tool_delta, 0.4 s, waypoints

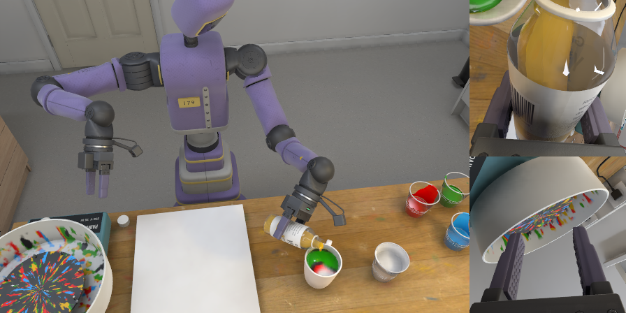R -331 675 511, -7 70 -71, 79 -39 -48, 43. L 108 769 444, -49 59 -65, -57 -77 -28, 50. Camera 882, -1 74 67, 100 1 0

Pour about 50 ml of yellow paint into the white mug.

R500500500 L493491508505520528494
